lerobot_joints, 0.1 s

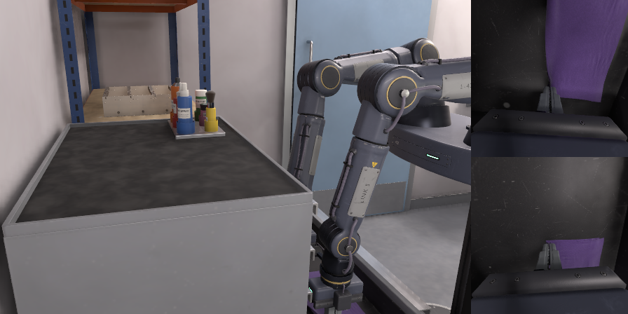R joints -9 99 -10 67 -32 20 130, 474 -65 591, 0 0 -100, -100 0 0, 2. L joints -4 96 -20 72 2 14 -87, 474 163 592, 0 0 -100, -100 0 0, 2. Torso joints 592. Base. Camera 869 829 1216, -24 -93 -29, -97 25 0
{"right_j1.pos": -8.8, "right_j2.pos": 99.4, "right_j3.pos": -9.5, "right_j4.pos": 66.6, "right_j5.pos": -31.5, "right_j6.pos": 19.9, "right_j7.pos": 130.5, "right_grip.pos": 2, "left_j1.pos": -3.8, "left_j2.pos": 95.8, "left_j3.pos": -20.4, "left_j4.pos": 71.7, "left_j5.pos": 2.1, "left_j6.pos": 14.2, "left_j7.pos": -86.7, "left_grip.pos": 2, "t1.pos": 591.9, "forward.pos": 0.0, "left.pos": 0.0, "turn_left.pos": 0.0}

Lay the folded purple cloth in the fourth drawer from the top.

{"right_j1.pos": -8.8, "right_j2.pos": 99.4, "right_j3.pos": -9.5, "right_j4.pos": 66.7, "right_j5.pos": -31.5, "right_j6.pos": 19.9, "right_j7.pos": 130.5, "right_grip.pos": 1, "left_j1.pos": -3.8, "left_j2.pos": 95.7, "left_j3.pos": -20.4, "left_j4.pos": 72.0, "left_j5.pos": 2.1, "left_j6.pos": 13.8, "left_j7.pos": -86.8, "left_grip.pos": 1, "t1.pos": 591.9, "forward.pos": 0.2, "left.pos": 0.0, "turn_left.pos": 0.0}
